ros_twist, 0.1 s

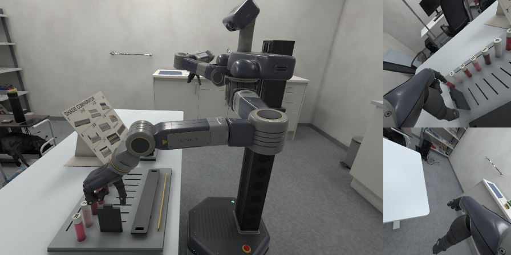R 222 -671 266, 0 0 -100, 77 -64 0, 96, tips 15 -12 123, 21 106 124, 4 106 125, -13 107 122, -28 104 102. L 502 507 135, 0 0 -100, -100 0 0, 52, tips 15 -1 125, 15 -92 126, 6 -44 74, -10 -40 66, -22 -40 59. Base. Camera 288 955 550, -3 -92 -38, -100 2 4

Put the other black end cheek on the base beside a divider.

right_twist: {linear: {x: 0.000, y: 0.000, z: 0.000}, angular: {x: 0.00, y: 0.00, z: 0.00}}
right_gripper: {position: 0.096}
right_thumb: {thumb_x: 0.000, thumb_y: 0.000, thumb_z: 0.000}
right_index: {index_x: 0.000, index_y: 0.000, index_z: 0.000}
right_middle: {middle_x: 0.000, middle_y: 0.000, middle_z: 0.000}
right_ring: {ring_x: 0.000, ring_y: 0.000, ring_z: 0.000}
right_little: {little_x: 0.000, little_y: 0.000, little_z: 0.000}
left_twist: {linear: {x: -0.001, y: -0.011, z: -0.086}, angular: {x: 0.00, y: 0.00, z: 0.00}}
left_gripper: {position: 0.052}
left_thumb: {thumb_x: 0.000, thumb_y: 0.000, thumb_z: 0.000}
left_index: {index_x: 0.000, index_y: 0.000, index_z: 0.000}
left_middle: {middle_x: 0.000, middle_y: 0.000, middle_z: 0.000}
left_ring: {ring_x: 0.000, ring_y: 0.000, ring_z: 0.000}
left_little: {little_x: 0.000, little_y: 0.000, little_z: 0.000}
cmd_vel: {linear: {x: 0.000, y: 0.000}, angular: {z: 0.00}}
